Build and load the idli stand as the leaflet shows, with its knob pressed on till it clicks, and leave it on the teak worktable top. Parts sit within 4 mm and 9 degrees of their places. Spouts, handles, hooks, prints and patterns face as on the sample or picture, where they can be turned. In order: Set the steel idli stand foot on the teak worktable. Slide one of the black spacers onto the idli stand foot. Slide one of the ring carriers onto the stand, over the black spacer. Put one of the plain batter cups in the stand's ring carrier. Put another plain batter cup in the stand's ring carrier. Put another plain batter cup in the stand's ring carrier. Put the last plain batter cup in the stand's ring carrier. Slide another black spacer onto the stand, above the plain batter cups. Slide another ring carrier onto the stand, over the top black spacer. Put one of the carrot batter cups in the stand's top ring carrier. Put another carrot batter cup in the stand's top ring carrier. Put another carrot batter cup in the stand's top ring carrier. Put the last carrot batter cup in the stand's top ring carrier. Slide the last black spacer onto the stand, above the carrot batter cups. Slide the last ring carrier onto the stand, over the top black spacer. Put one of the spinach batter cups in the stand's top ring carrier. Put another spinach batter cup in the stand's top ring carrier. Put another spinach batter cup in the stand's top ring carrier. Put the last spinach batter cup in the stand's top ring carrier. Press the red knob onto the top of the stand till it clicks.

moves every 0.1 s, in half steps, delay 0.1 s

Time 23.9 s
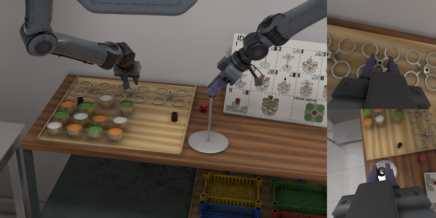C530 R545716648440580509515499599022e632612605 L476750730509580560599500485035e410667643

R499514499 L501534499
R499516499499500499500 L500532500
R500526500 L499526501
R499538501 L500520500
R500550500 L500512497
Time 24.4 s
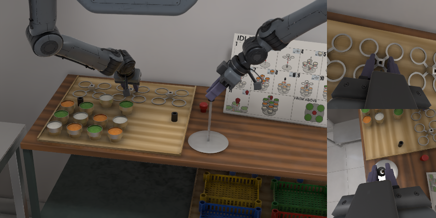C530 R545721648440580509516501599022e630617603 L476758730509580560599500485035e415668643

R500560500
R500568500 L500500500
R500574500
R500576500
R500576500
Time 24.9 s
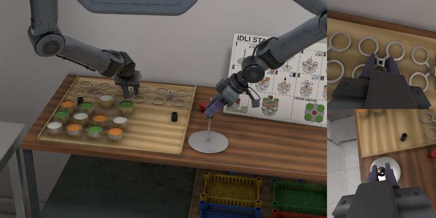C530 R545738648440580509516501599022e623631600 L476760730509580560599500485035e416668644

R500570500
R500564500
R501554501
R501542499
R501526499
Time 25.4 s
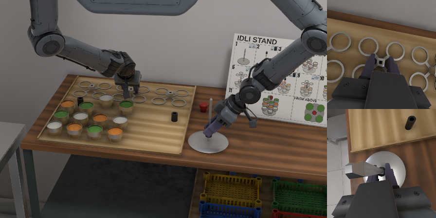C530 R544756648440580509516501599022e614644601 L476759730509580560599500485035e416668644

R501514501
hold
R500500500
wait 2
R500500500500500500540 L500500500500500500479
R500500500500500500540
R500500500500500500540
R500500500500500500540
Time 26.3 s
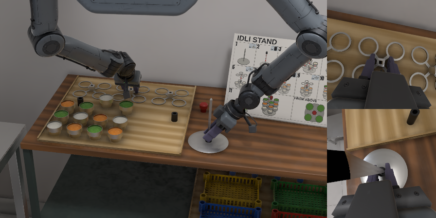C530 R545760648440580509516501599022e612646601 L476760730509580560599500485035e416668644

R500500500500500500536
hold
hold
L500500500500500500493
R503498500 L500490500500500500504
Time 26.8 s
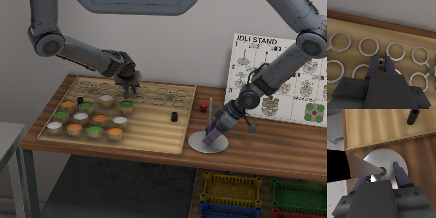C530 R545760648440580509516501599063e612646601 L476760730509580560599500485019e416668644

R507492499 L501472499500502500500
R510484499 L513454487500512500500
R514478497 L530442471500524500500e451492492
R520474497 L546440452500530500500
R525470497499500496500 L556446443500534500500
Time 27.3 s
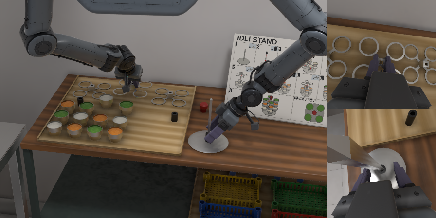C530 R547757647440580509516501599063e614643601 L479750727514580558597500476019e409667642

R531468498499500490500 L562452437500536500500
R535470496499500487500 L562458437500536500500
R540474498499500487500 L562462437499536499500
R545476501499500487500 L560464438499536499500
R549478502499500484500 L557464441500536500500e490496507
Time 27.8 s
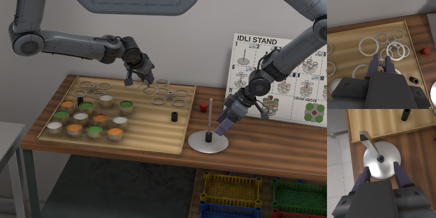C530 R556749646448585508516500599063e622634600 L495737709533580550583500445019e402666639

R552480502497500483500 L557464441500536500500e494496511
R552488499497500486500 L556464440500536500500
R552494499499500487500 L557464438500538500500
R548500501499500490500 L557462438499538499500
R541506502499500490500 L559458437499536499500
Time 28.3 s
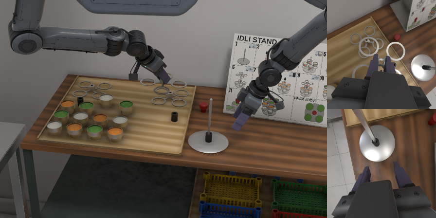C530 R570745646460591506516500599063e627624602 L511728692548580536559501420019e401665641

R530510502499500493500 L560458436500536500500
R521510499500500494500 L562462431500536500500
R514506500499500496500 L563466430500536500500
L563472427499536499500
L562478426499536499500e551504515
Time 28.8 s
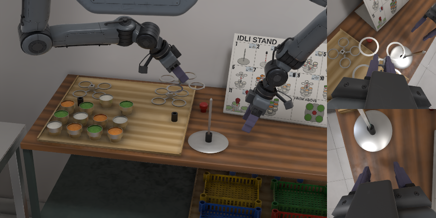C530 R578747646466594505516500599063e628623603 L527717673557580517528500404019e409667643

L562486426499536501500
R500500500 L560496427500536500500
L559504429500534500500
L547508440500528500500
L534510458500522500500
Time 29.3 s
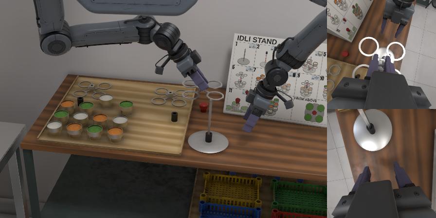C530 R578747646466594505516501599063e628623603 L543714653560580497495500400019e424668646

L519510476500514500500
hold
hold
hold
hold
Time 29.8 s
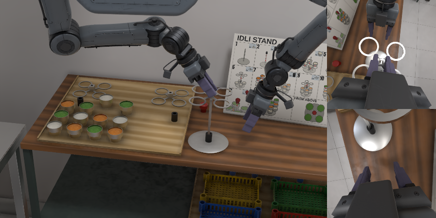C530 R578747646466594505516501599063e628623603 L548716647559580490484500401019e430668646

L501504501
L503510503499498499500
L503514503
L501518501
L500526500
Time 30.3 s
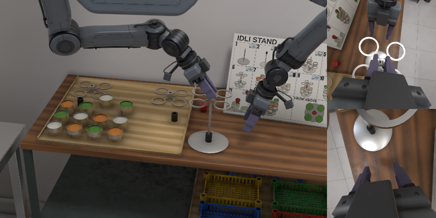C530 R578747646466594505516501599063e628623603 L549719647560580490485500401019e430668646

L500538500
L500552500
L500562500
L499566499
L499570499
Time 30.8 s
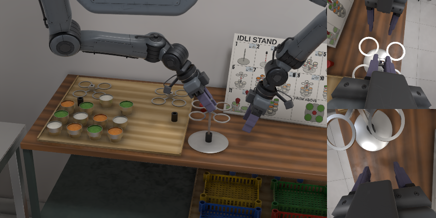C530 R578747646466594505516501599063e628623603 L549732647560580490485500401019e430669645

L500568500
L500564500
L499554501
L500542500
L499526499
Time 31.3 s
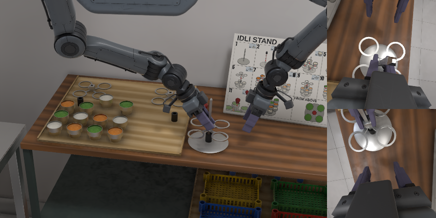C530 R578747646466594505516501599063e628623603 L549750647560580490485500401019e435669643

L499514499
hold
L500500500
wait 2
L500500500500500500540
L500500500500500500540
L500500500500500500540
L500500500500500500540
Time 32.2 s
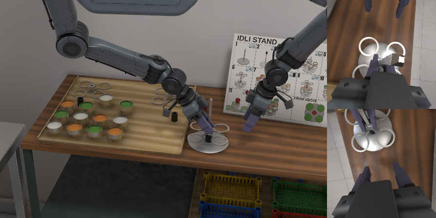C530 R578747646466594505516501599063e628623603 L549752647560580491485500401019e436669643

L500500500500500500538
hold
hold
hold
R489498500 L494492500
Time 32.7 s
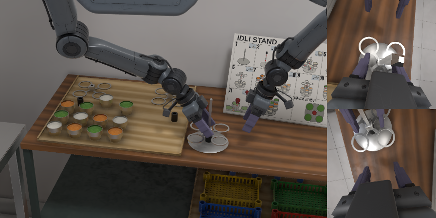C530 R578747646466594505516501599063e628623603 L549752647560580491485500401063e436669643

R469496502 L483476503
R442490504 L457464508500500503500e448498512
R418478502 L429462513501500504500e425496515
R405470500 L409470516500500506500e412492510
R400466500 L398484516501500507500
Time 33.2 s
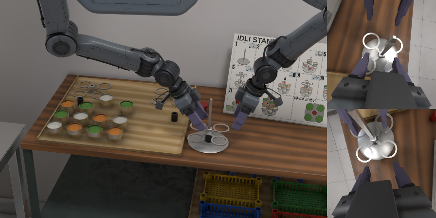C530 R566744647466594505516500599063e626626602 L540745649558581491485500401063e425669645

R400468506501498499500 L392498519501500507500
R398474510 L391504520500500508500
R395482516 L391506520500500508500
R397490520 L392504521501500510500
R396496523 L391504520501500510500
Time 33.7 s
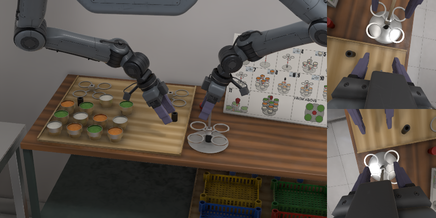C530 R538736649467594505515500599063e617640603 L511744654552585492485500401063e402664645

R396500523 L392506521500500508500
R396502523 L392506521500500508500e432462502
R396504523 L391506520501500510500
R397510520 L391506520503500509500
R397518517 L391506520501500507500
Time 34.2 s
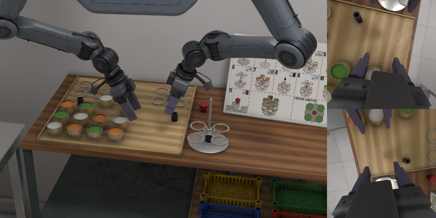C530 R510736656467594505515500599063e597659609 L481745660545589493485500401063e382654645

R399524517 L392506519500500508500
R402530520 L394506523500500508500
R404536519 L395506521501500507500
R406540516 L395510519501500507500
R421536513 L408512515500500508500
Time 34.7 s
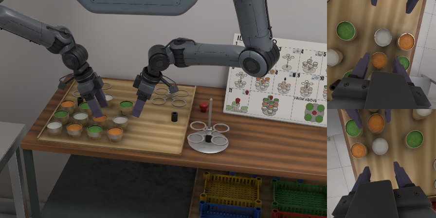C530 R482744662467594505515500599063e574670618 L451747667538592494485500401063e367642642

R440528511 L432514513500500506500
R467516507 L462512509
R487506501 L484506501501500501500
L499502499
hold
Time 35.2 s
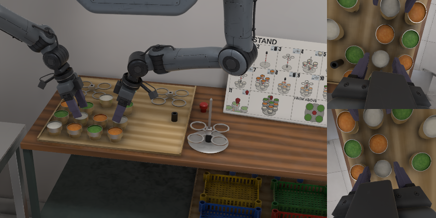C530 R468750664467594505515500599063e562672624 L435750670534594495485500401063e362637641

hold
R501512501 L501512501
R503526503501500501500 L503526503
R503530503 L504530501
R501526501 L501526501
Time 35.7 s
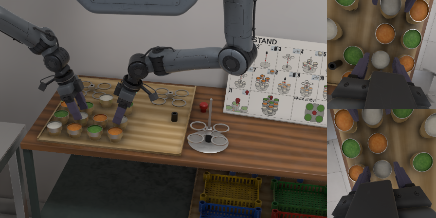C530 R468753665466594506515500599063e562672625 L435753670534594495485500401063e364639641

R499514499 L500514500
L499504499
R500500500
L500500500499500501500
hold
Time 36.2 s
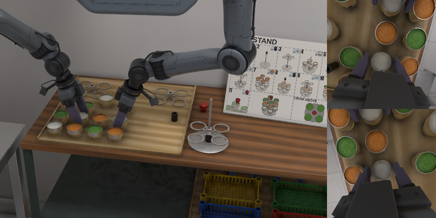C530 R468756665466594506515499599063e561672625 L436756670534594495485500401063e365641641

hold
R500500500500500500487 L499500499500500500487
hold
L500500500
hold
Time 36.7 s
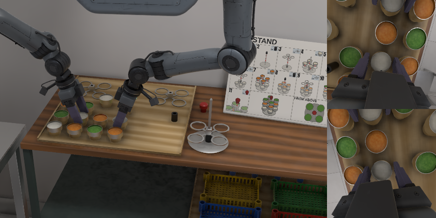C530 R468756665466594506515499599063e561672625 L436756670533594494485500401063e366641641

hold
hold
R500496500 L500496500e497494506
R500482500 L500480500
R504466496 L504462501
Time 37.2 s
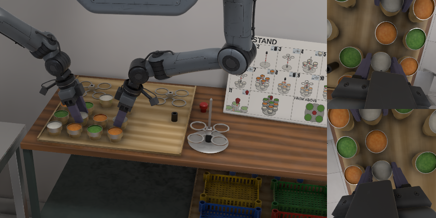C530 R468756665466594506515499599053e561672625 L436755670533594494485499401052e365641642

R526458483 L527444499
R550458468 L555436496
R571468458 L584448494
R581478451 L599466493
R588486447 L606482491
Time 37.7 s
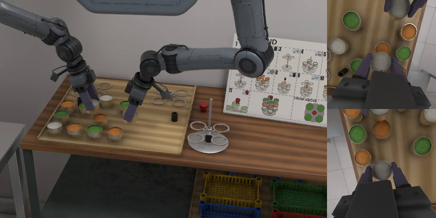C530 R480746657466594506515499599053e573670618 L449741669533594495485500401052e365639643

R587492446 L608494490
R587496446 L608502490
R587498446 L605506490e575546528
R587498446 L605508490e579542526
R587498449 L605508490e585542521
